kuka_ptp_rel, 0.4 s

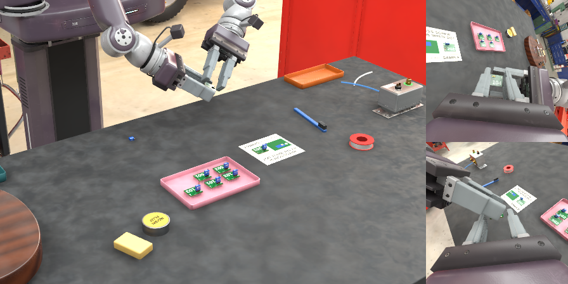R joints -5 23 61 66 104 44 36, 550 0 973, 45 71 -54, 84 -55 -2, 44. L joints -2 11 86 37 -95 -44 -80, 562 14 995, 44 -71 -55, -45 -71 55, 29. Torso joints 758. Camera 1608 -882 1585, -67 57 -48, 64 77 2

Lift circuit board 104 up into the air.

R: PTP_REL {A1 0.14, A2 -0.01, A3 0.13, A4 -0.03, A5 0.15, A6 0.24, A7 -0.15}
R: GRIP(14.3)
L: PTP_REL {A1 -0.06, A2 -0.13, A3 0.23, A4 -0.09, A5 0.19, A6 0.10, A7 -0.35}
L: GRIP(0.4)
